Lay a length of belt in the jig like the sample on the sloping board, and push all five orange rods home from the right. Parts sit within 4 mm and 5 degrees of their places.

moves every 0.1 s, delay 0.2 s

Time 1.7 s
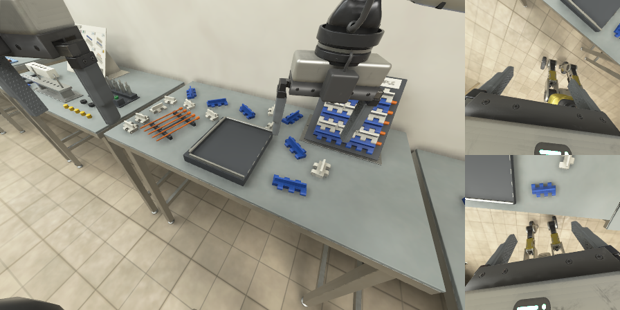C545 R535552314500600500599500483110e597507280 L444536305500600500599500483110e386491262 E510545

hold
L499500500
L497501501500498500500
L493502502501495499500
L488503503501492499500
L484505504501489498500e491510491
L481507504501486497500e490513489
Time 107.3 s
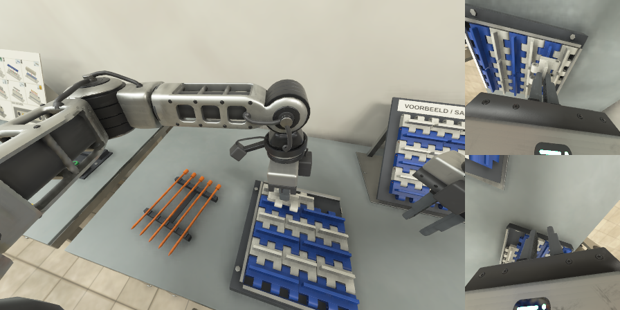C545 R587582285497600499538501407021e630529226 L535588306519598494530500596005e453539316 E510545

R515507491501494499500 L547506504501499499500
R510507493500495499500 L540507503
R506507496500497499500 L529508503
R503506498 L517508503
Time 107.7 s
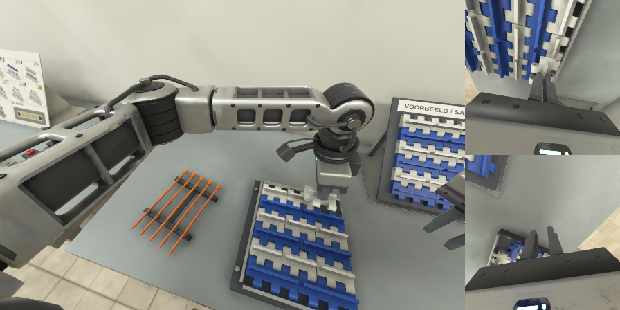C545 R593584281499600500547500412021e629531218 L556590307519598494528500596005e473539311 E510545

L508506502
R500501500
L500501500
hold
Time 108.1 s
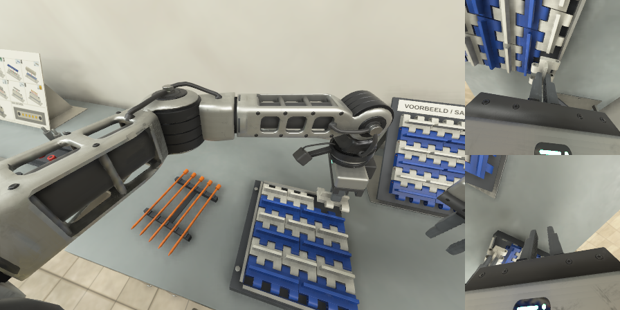C545 R594586280500600500548500412021e629531217 L561593308519598495528500596005e478540309 E510545

hold
hold
L500504500499499500500
L500508500499499501500
L500510500
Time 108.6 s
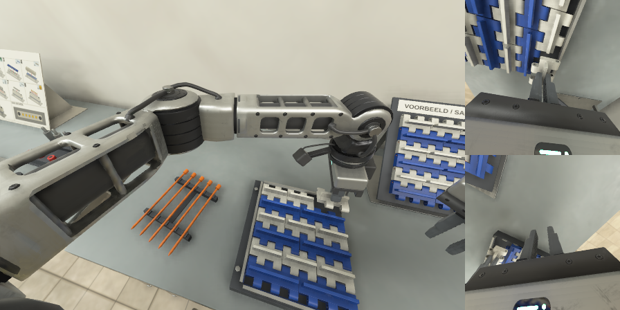C545 R594586280500600500548500412021e629531217 L561594308520598494527500596005e478541309 E510545

L500509500
L500508500
L500507500
L500505500
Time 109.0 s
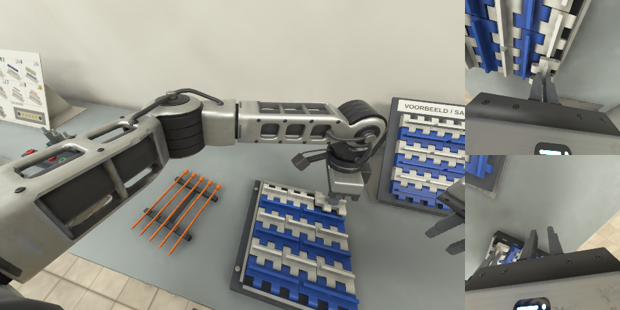C545 R594586280500600500548500412021e629531217 L561598308519598494527501596005e478543308 E510545

L500504500
L499505500
L499505500
L500504500
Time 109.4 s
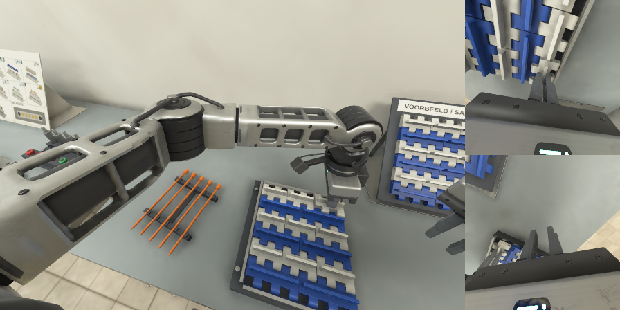C545 R594586280500600500548500412021e629531217 L560600308519598494527501596005e478544308 E510545

L501504500
hold
hold
L500501500500500500516
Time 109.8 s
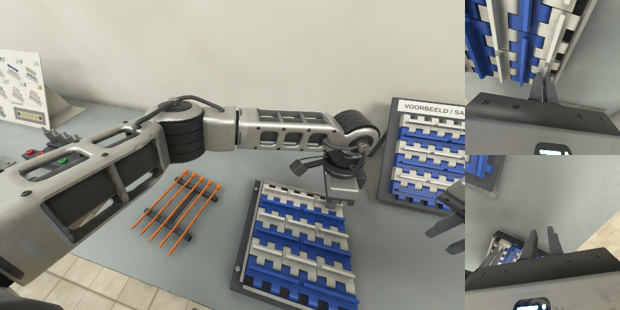C545 R594586280500600500548500412021e629531217 L561601308519598494527501596005e478545308 E510545

hold
hold
hold
L500499500
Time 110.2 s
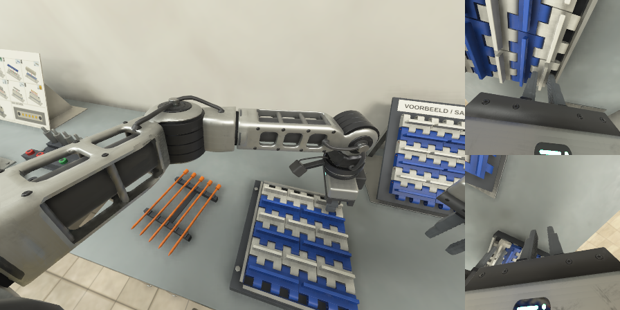C545 R594586280500600500548500412021e629531217 L561602308519598494527501596021e478545308 E510545

L500494500
L498487500
L492478500500501500500
L484471501500503501500
R498497501500501499500 L470472502501505502500
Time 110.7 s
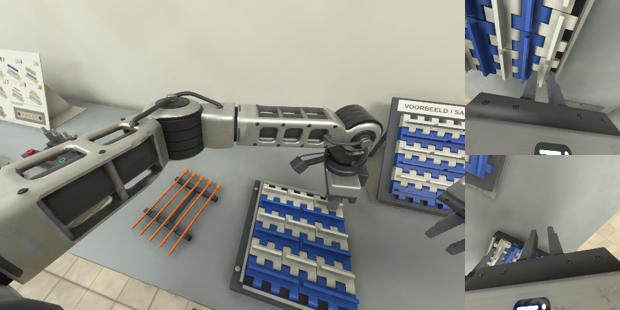C545 R594586280500600500548500412021e629531217 L559596308519598494528501596021e476542309 E510545

R495495503500504499500 L458476502501506502500
R488494506500509498500 L451481502500507502500
R483494508500513497500 L448486502500507503500
R481496510500515496500e499490528 L448489503501507503500
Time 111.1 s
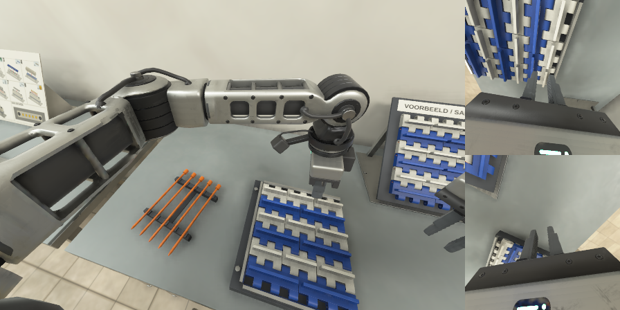C545 R592584282502600500541499409021e630531221 L542585308516599494536500593021e462536315 E510545

R479497511500517496500 L448492503501508503500
R477497511500518496500 L447494502501508503500
R477498511499518497500 L447495502501508503500
R477499511499518497500 L447496502501508503500
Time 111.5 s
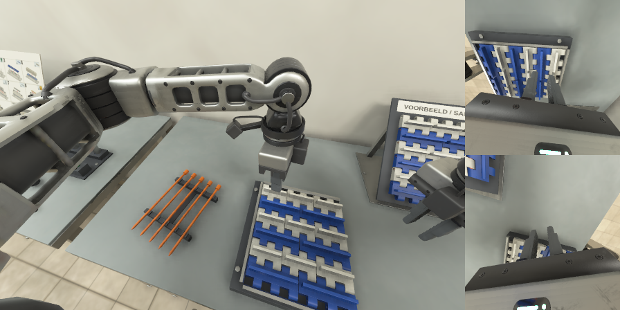C545 R582583286508600499517497402021e629527235 L519582309511599494547500589021e441534316 E510545

R477500511499518496500 L447497502501508503500
R477499510499518496500 L447498503501508503500
R477499511499518497500 L447499503501508503500
R477500511498518497500 L447500502501508503500
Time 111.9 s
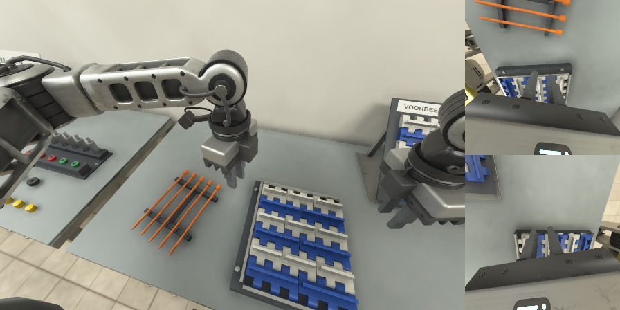C545 R572583291512599494490495401021e624524252 L496580310507600495557500582021e420533312 E510545

R477501510498518497500 L447501502502508502500
R476501510498518497500e480494530 L448503503502507502500
R476501510498518497500e479493528 L449505502502507503500
R476501510497518498500 L451506502501507503500
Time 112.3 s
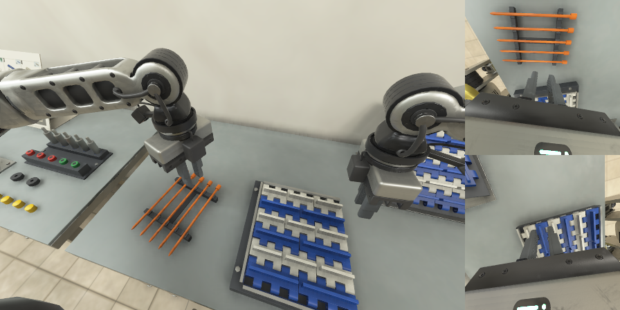C545 R562583295515598487463493408021e616522266 L472581311504600498566499575021e400534301 E510545

R476501510497518498500 L456508502501507502500
R476502510497518498500 L466510502501505502500
R475503510497518498500 L477511501501503501500
R475503511497518498500 L488508501
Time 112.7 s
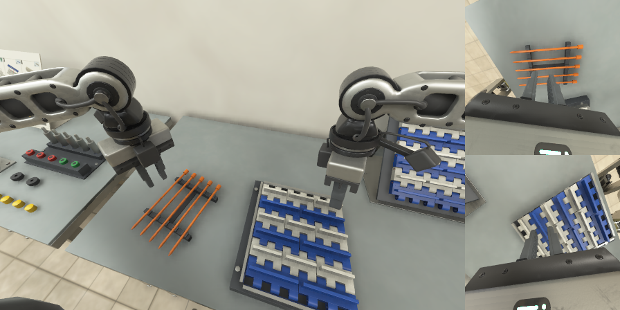C545 R551583300514597478438491422021e606521277 L453584312501600499573500568021e386534287 E510545

R475502511497518499500 L496505501
R475503510496518499500 L500502501500500501500
R475503511496518499500
R474503511497517500500
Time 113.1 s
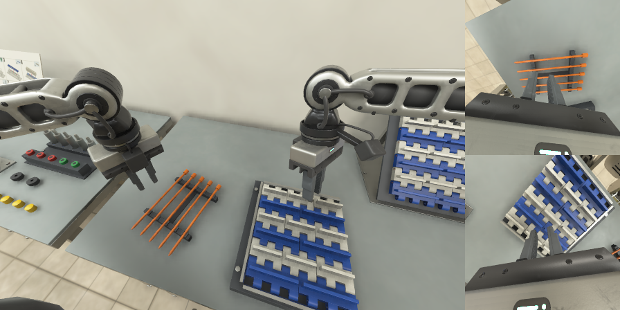C545 R540585305509595470419489443021e596523285 L450586312500600500574500567021e384535284 E510545

R474504511497517500500
R474505511496518500500
R474505511496518500500 L500500500
R473505511497518501500
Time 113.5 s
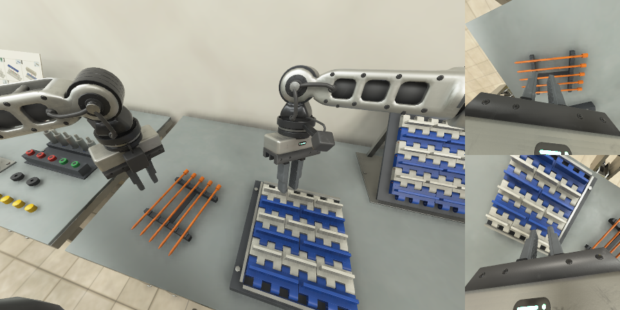C545 R528586310500593463406487468021e587525290 L450586312500600500574500567021e384535284 E510545

R473506511497518501500
R473507512497518501500
R473507512497518502500
R473508512497517502500
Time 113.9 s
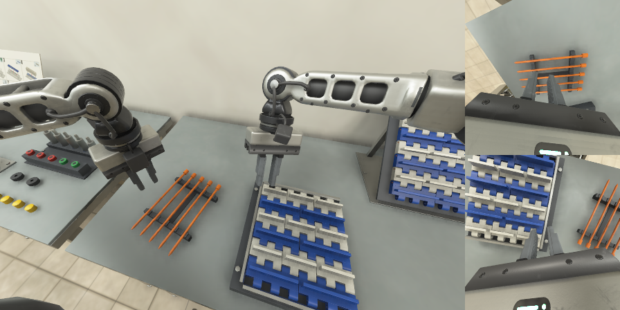C545 R516589315488591459401485495021e579529294 L450586312500600500574500567021e384535284 E510545

R472510513496517502500
R471511513497518502500
R471513513497518502500
R472516513497517503500
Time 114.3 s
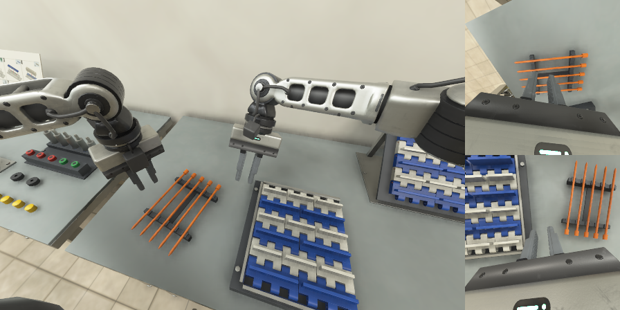C545 R504593320475588459404483523021e572534296 L450586312500600500574500567021e384535284 E510545

R474519513498515503500
R480520511499511502500
R487519507500507501500
R494513503500504500500
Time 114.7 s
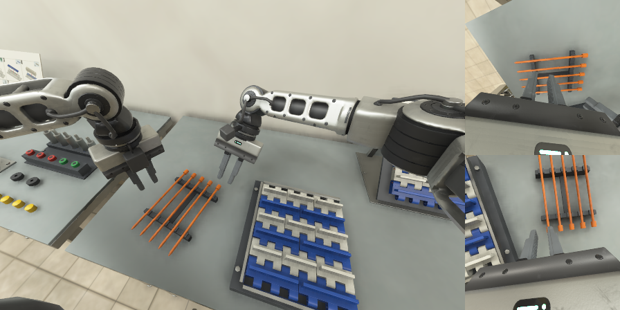C545 R492601325463585463412481544021e564540297 L450586312500600500574500567021e384535284 E510545

R498507501
R499503501
hold
hold
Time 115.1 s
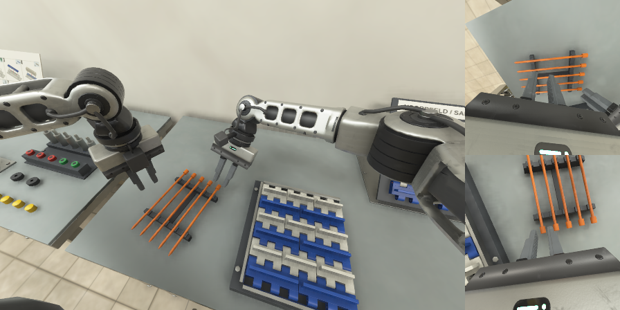C545 R491605326462585464414481547021e562543297 L450586312500600500574500567021e384535284 E510545

hold
E496508
E484530
E470556
E462569
E467560
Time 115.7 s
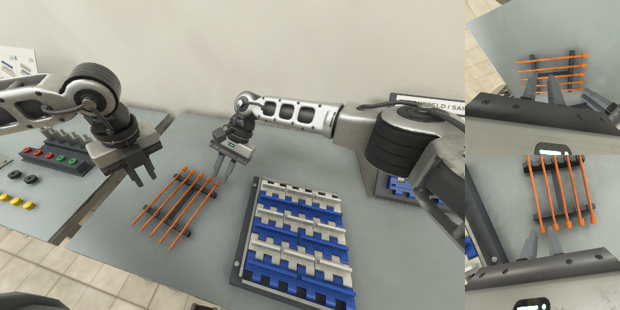C549 R487604327463585463412481544021e559541300 L447585311500600500572500570021e382533281 E508549

hold
hold
hold
hold
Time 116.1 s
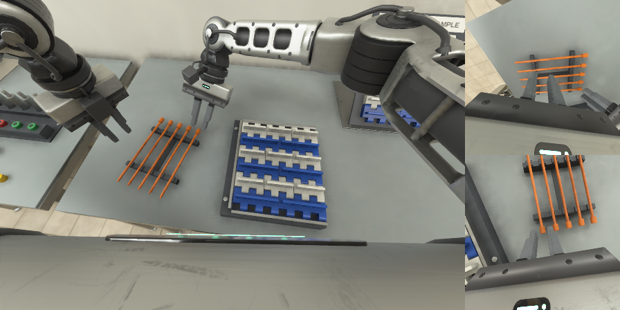C562 R475599328468585458407481532021e550537310 L437581307500600500562500578021e377529268 E500562

hold
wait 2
R499505500
R499510500500500501500
R499512500
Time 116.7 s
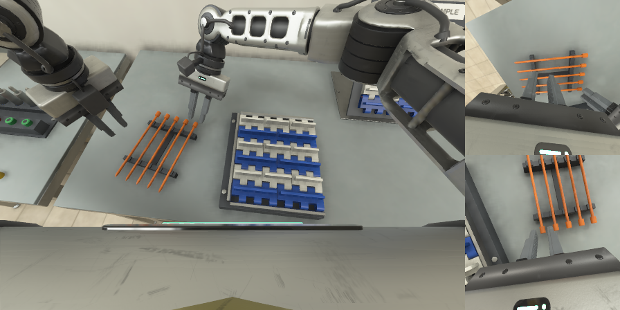C563 R474599328469585458407481532021e549537311 L437581307500600500562500579021e377529268 E500563

R499510501
R498508501
R498506500
hold
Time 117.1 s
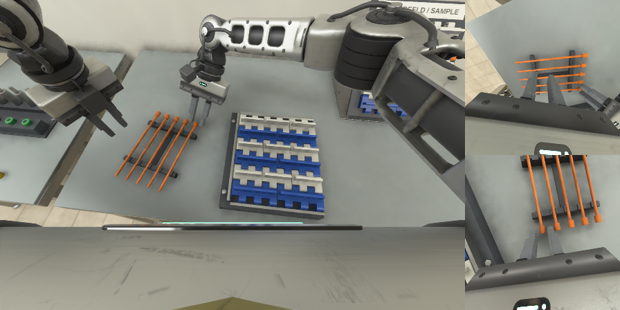C563 R474604328468585458407481532021e548540310 L437581307500600500562500579021e377529268 E500563

R500501500
hold
hold
R500500500500500500488
hold
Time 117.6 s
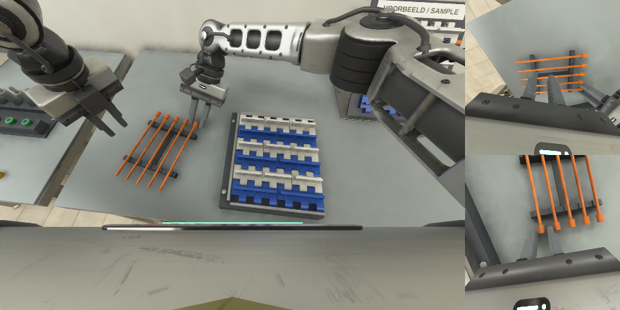C563 R473605328468585458407481532021e547541310 L437581307500600500562500579021e377529268 E500563

hold
hold
R500498500500500500497
R500493500
R502487499500501500500
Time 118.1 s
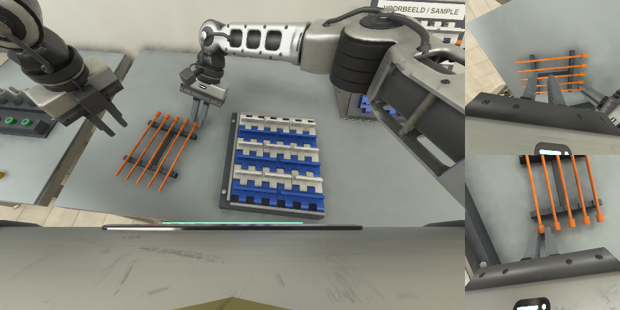C563 R473605328468585458407481532011e548541310 L437581307500600500562500579021e377529268 E500563

R510478496500503499500
R520472492499506497500e531476504
R532474486498509496500
R541479482497512496500
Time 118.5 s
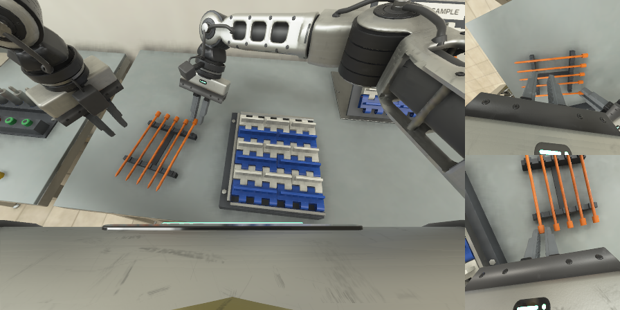C563 R476598327468585459408482535011e556534311 L437581307500600500562500579021e377529268 E500563

R547484480497513495500
R548487480497514495500
R548490479496514495500
R549492479495514495500
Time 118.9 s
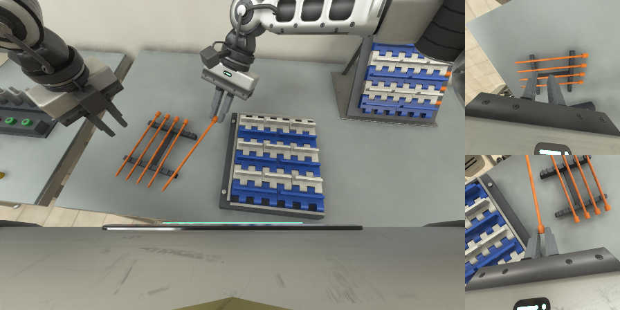C563 R495589319466586463415489552011e580525308 L437581307500600500562500579021e377529268 E500563

R549494479495514495500
R549495479495514495500
R549496479495514495500
R549498479495514496500
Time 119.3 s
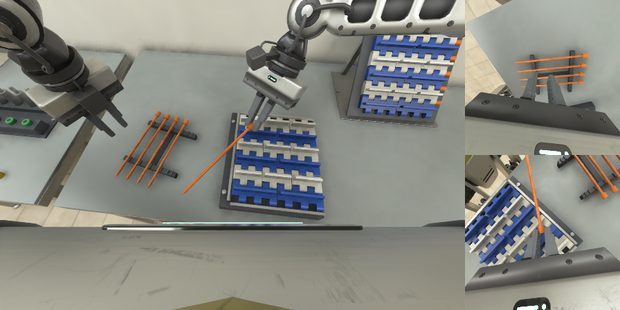C563 R516586309464587465428499570011e601521296 L437581307500600500562500579021e377529268 E500563

R549499479495514496500
R549499479494513496500
R549499479494513496500
R549501479494514497500
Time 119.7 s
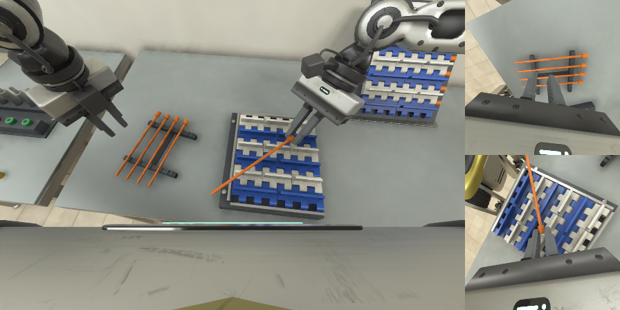C563 R538585300462586467445508583011e619521276 L437581307500600500562500579021e377529268 E500563

R549502479494514497500
R550503479494514497500
R549504479494514498500
R549505479493514498500
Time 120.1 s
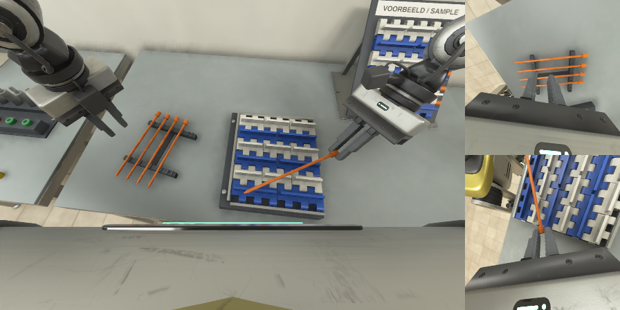C563 R559585291458585468465517592011e629525251 L437581307500600500562500579021e377529268 E500563

R549506480493513498500
R549508480494513498500e497510454
R549510479494514499500e494512460
R547512480493514500500
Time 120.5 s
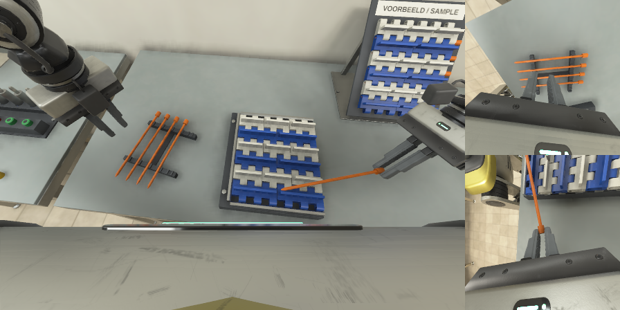C563 R580587282453583470486527595011e629530229 L437581307500600500562500579021e377529268 E500563

R544517482494512500500
R538521484495510499500
R525522489497507499500
R513522495498503499500
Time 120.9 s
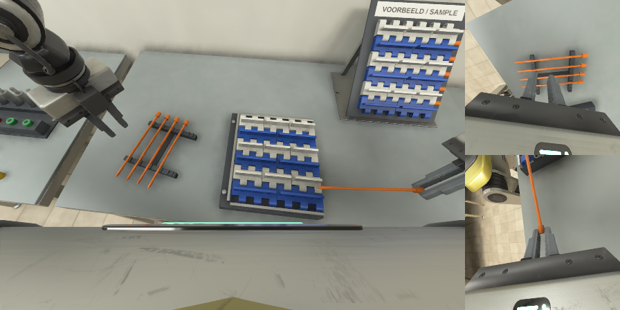C563 R600594273447581473505535594011e627532218 L437581307500600500562500579021e377529268 E500563

R505515499499501499500
R501507500
hold
hold
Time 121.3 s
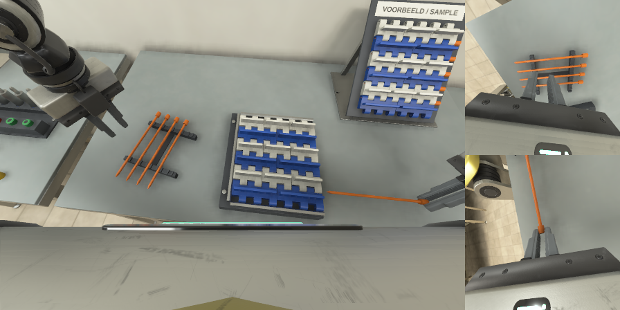C563 R605601271447580473510538592011e627531219 L437581307500600500562500579021e377529268 E500563

hold
R498499501500500501500
R496499502e500503500
R495500502
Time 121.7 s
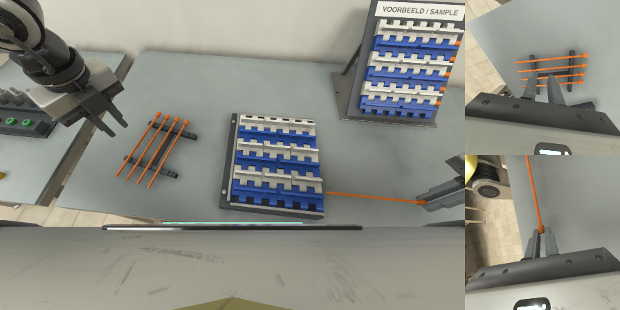C563 R605601271447580473510537592011e628531219 L437581307500600500562500579021e377529268 E500563

R493500501
R491499501
R490500501
R488500501
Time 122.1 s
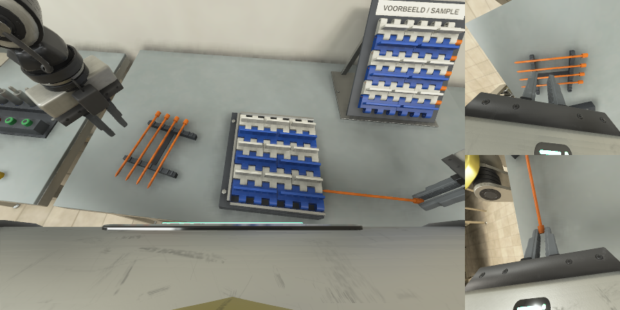C563 R602601272446580473510538592011e628531219 L437581307500600500562500579021e377529268 E500563

R486500502
R481500503
R476500502
R469500503e501501506
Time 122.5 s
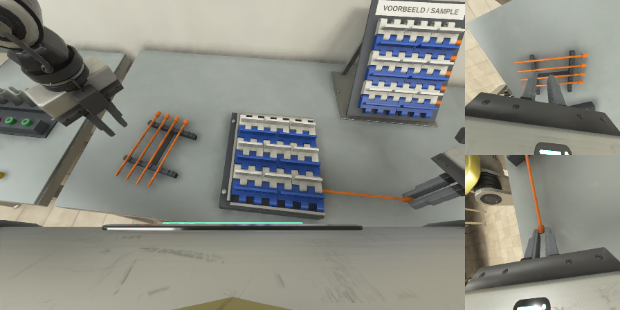C563 R595601273446580473510538592011e628531220 L437581307500600500562500579021e377529268 E500563

R463500504e502501510
R458500505e503499516
R457500505e504496522
R458499505e504494526
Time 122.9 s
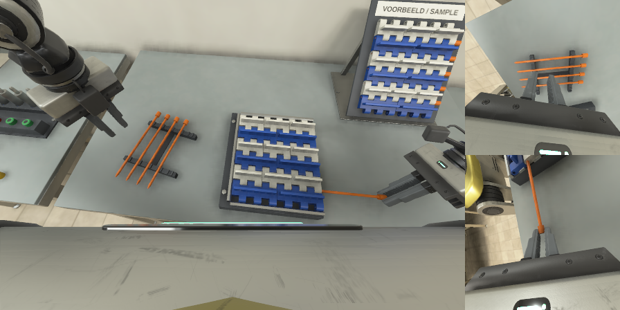C563 R579601274447580473510538592011e629531225 L437581307500600500562500579021e377529268 E500563

R460499504
R464499504
R470500503
R478500503
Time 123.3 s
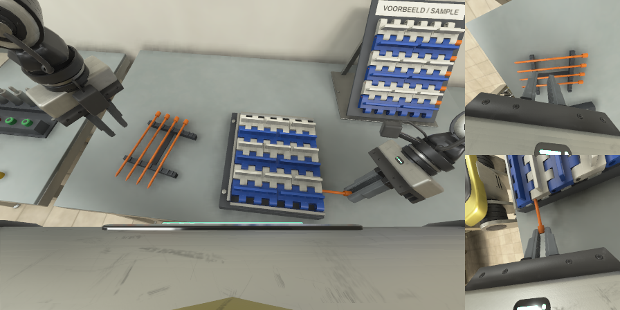C563 R561601276447580473510538592011e630529237 L437581307500600500562500579021e377529268 E500563

R484500502
R489500501
R493500501
hold
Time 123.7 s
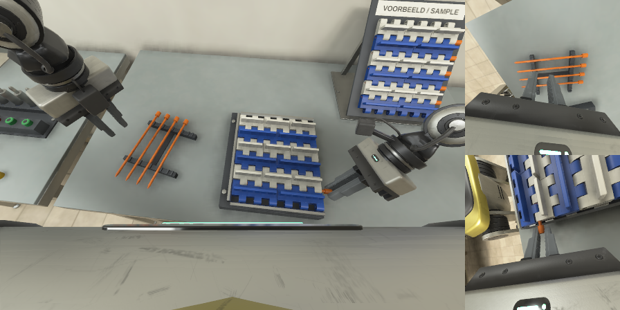C563 R554601277446580473510538592011e630528244 L437581307500600500562500579021e377529268 E500563

hold
hold
R500500500500500500510
hold
hold
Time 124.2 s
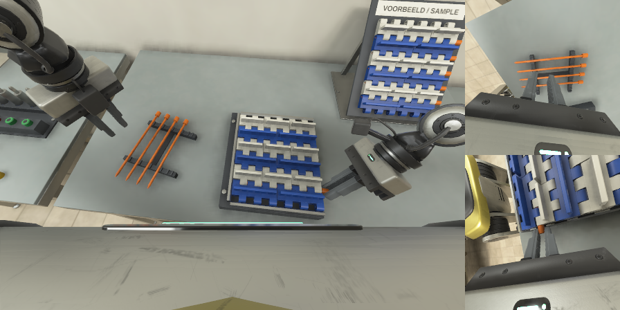C563 R553601277446580473510538592011e630528245 L437581307500600500562500579021e377529268 E500563

hold
R501497501
R501492503
R500484506
